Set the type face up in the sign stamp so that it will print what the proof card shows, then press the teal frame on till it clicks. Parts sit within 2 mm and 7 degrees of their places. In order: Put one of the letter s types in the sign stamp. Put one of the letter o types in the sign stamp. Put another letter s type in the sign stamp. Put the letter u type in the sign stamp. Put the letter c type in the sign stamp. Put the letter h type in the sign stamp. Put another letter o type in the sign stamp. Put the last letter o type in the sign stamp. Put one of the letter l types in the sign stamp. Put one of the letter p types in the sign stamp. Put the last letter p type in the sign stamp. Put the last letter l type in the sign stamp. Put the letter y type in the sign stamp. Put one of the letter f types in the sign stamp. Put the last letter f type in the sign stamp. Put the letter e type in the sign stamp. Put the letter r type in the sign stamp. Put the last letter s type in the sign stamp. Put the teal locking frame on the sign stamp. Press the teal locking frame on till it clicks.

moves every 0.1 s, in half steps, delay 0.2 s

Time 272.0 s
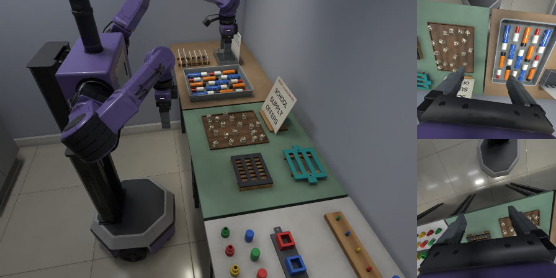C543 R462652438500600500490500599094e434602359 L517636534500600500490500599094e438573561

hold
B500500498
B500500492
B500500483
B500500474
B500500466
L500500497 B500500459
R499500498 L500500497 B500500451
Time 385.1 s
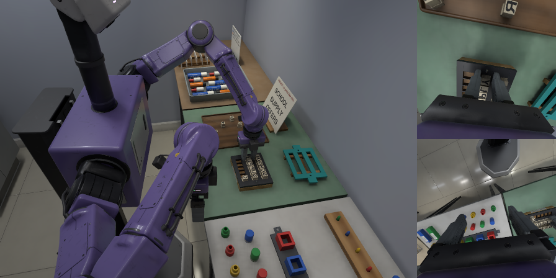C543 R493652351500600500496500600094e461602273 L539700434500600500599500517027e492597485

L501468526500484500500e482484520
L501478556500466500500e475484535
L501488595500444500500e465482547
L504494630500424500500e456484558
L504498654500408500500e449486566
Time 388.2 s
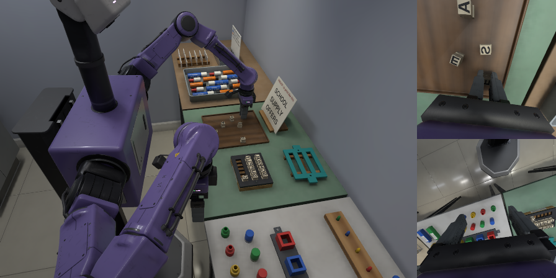C543 R493652351500600500496500600094e461602273 L541704508500600500487500599017e475598509

L500472500500500500494
L500444497500502500500
L498428484500508500500e472466502
L496426463500518500500
L492442427500534500500
L490460397500548500500
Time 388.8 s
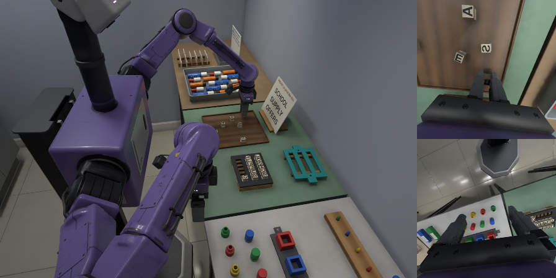C543 R493652351500600500496500600094e461602273 L541698507500600500488500599017e473594509

L487478367500562500500e508476473
L486488348500570500500e518482467
L484496340500576500500e528488463
L484498335498578501500e536490455
L484500335498578501500e542494448
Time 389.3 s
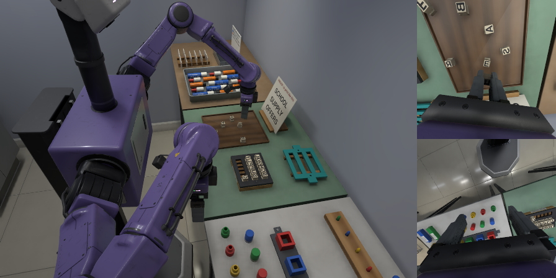C543 R493652351500600500496500600094e461602273 L540690488500600500519500598017e472588505

L485500334498578501500e546498443
L485500334498578501500e548502439
L484500332498578501500e550506432
L482500333497578500500e551510427
L484500335497576500500e550514422
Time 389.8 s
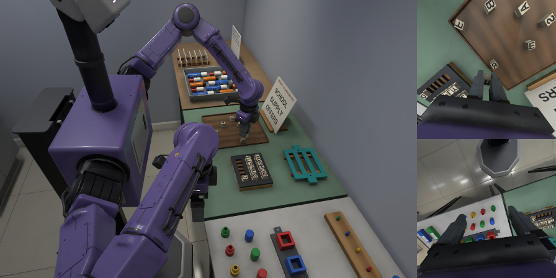C543 R493652351500600500496500600094e461602273 L537690456500600501565500576017e480587495

L484500342499574498500e548518422
L486500353499568498500
L488500379497556500500
L492502410498542501500
L495508447
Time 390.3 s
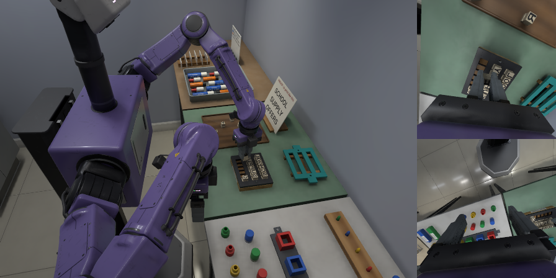C543 R493652351500600500496500600094e461602273 L534690425500600501594500535017e489589480

L499514474500512500500
L499516491
L500514497
L500510500
L500506500
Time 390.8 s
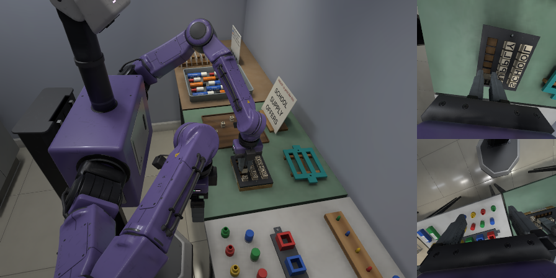C543 R493652351500600500496500600094e461602273 L533691414500600500599500517017e493592473

hold
hold
hold
L501510502
L500520503
L500528503
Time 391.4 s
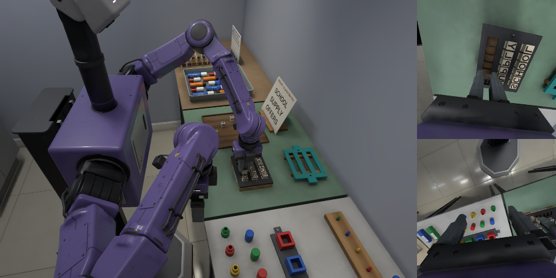C543 R493652351500600500496500600094e461602273 L533693414500600500599500517017e493593472

L498528501
L500524500
L500520500
L501516502
L503514500e505512504
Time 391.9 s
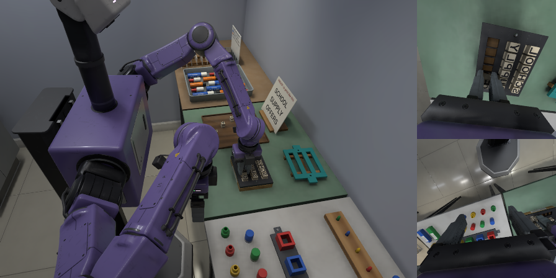C543 R493652351500600500496500600094e461602273 L533697414500600500599500517017e495594471

hold
hold
hold
hold
L501502502500500500510
